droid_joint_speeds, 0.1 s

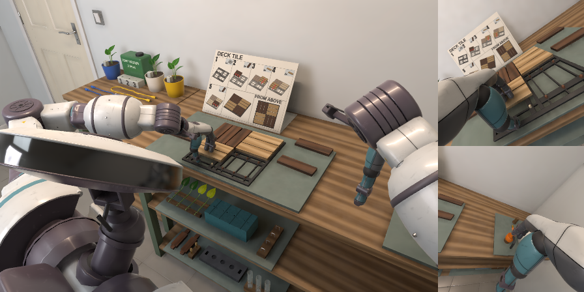R joints 135 61 -64 125 -105 106 -109, 644 -265 277, 0 0 -100, 97 -26 0, 119, tips 21 -14 152, 30 130 154, 6 130 155. L joints 144 78 -108 129 54 -68 68, 674 358 49, 8 1 -100, -98 -16 -8, 50, tips 21 -22 154, 30 -93 154, 5 -93 154. Torso joints 266. Base. Camera 56 -382 753, 56 59 -57, 70 -72 -6

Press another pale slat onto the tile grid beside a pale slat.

[0.00, 0.00, 0.00, 0.00, 0.00, 0.00, 0.00, 0.00, 0.000, 0.000, 0.000, 0.000, 0.000, 0.000, 0.000, 0.000, 0.000, 0.02, 0.00, 0.02, 0.00, 0.04, -0.03, -0.02, 0.58, 0.000, 0.000, 0.000, -0.013, -0.010, 0.007, 0.000, 0.000, 0.000, 0.000, 0.000, 0.000, 0.00]
